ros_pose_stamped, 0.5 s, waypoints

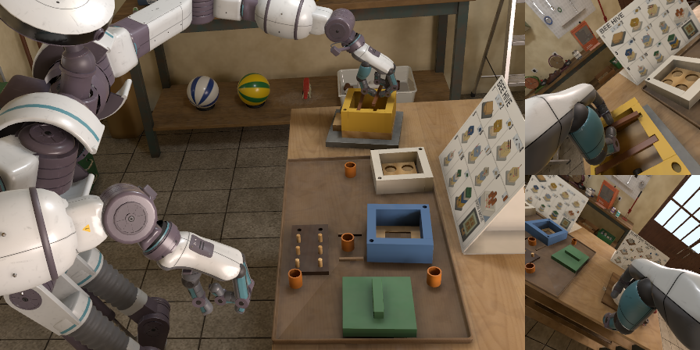R 396 -498 281, -1 0 -100, 99 -13 -1, 21, tips 21 29 153, 23 86 155, 9 55 93. L 848 456 130, 0 1 -100, -95 30 0, 0, tips 24 -45 133, 27 -70 135, 8 -56 78. Base. Camera 515 -1236 1054, -3 82 -57, 99 -4 -10
right_pose: {position: {x: 0.3964, y: -0.4980, z: 0.2805}, orientation: {x: -0.751, y: -0.661, z: 0.005, w: 0.001}}
right_gripper: {position: 0.0208}
right_thumb: {thumb_x: 0.0208, thumb_y: 0.0294, thumb_z: 0.1530}
right_index: {index_x: 0.0226, index_y: 0.0864, index_z: 0.1546}
right_middle: {middle_x: 0.0089, middle_y: 0.0548, middle_z: 0.0929}
left_pose: {position: {x: 0.8482, y: 0.4559, z: 0.1298}, orientation: {x: -0.590, y: 0.807, z: 0.002, w: 0.002}}
left_gripper: {position: 0.0000}
left_thumb: {thumb_x: 0.0240, thumb_y: -0.0448, thumb_z: 0.1327}
left_index: {index_x: 0.0271, index_y: -0.0705, index_z: 0.1349}
left_middle: {middle_x: 0.0085, middle_y: -0.0561, middle_z: 0.0782}
base: {forward: 0.0000, left: 0.0000, turn_left: 0.000}

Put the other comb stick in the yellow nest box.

right_pose: {position: {x: 0.3956, y: -0.4983, z: 0.2801}, orientation: {x: -0.751, y: -0.661, z: 0.004, w: 0.001}}
right_gripper: {position: 0.0206}
right_thumb: {thumb_x: 0.0214, thumb_y: 0.0301, thumb_z: 0.1530}
right_index: {index_x: 0.0226, index_y: 0.0862, index_z: 0.1545}
right_middle: {middle_x: 0.0089, middle_y: 0.0549, middle_z: 0.0931}
left_pose: {position: {x: 0.8476, y: 0.4557, z: 0.1256}, orientation: {x: -0.589, y: 0.808, z: 0.003, w: 0.006}}
left_gripper: {position: 0.0006}
left_thumb: {thumb_x: 0.0253, thumb_y: -0.0479, thumb_z: 0.1307}
left_index: {index_x: 0.0275, index_y: -0.0658, index_z: 0.1327}
left_middle: {middle_x: 0.0085, middle_y: -0.0561, middle_z: 0.0781}
base: {forward: 0.0000, left: -0.0005, turn_left: 0.000}
